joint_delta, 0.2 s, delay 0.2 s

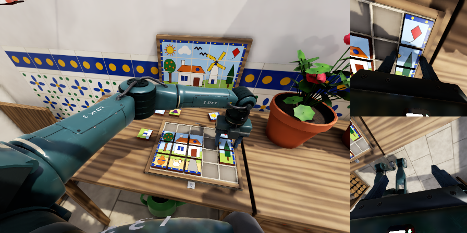R joints -9 118 33 128 -55 89 -132, 303 -286 1081, 0 0 -100, 0 -100 0, 110. L joints 81 4 -94 63 -96 82 71, 524 -17 832, 0 0 -100, 19 -98 0, 61. Torso joints 360. Base. Head 22 41. Camera 107 31 1296, 70 28 -66, 37 -93 0

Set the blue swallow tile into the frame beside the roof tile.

L526506514517515526507500 B500500500
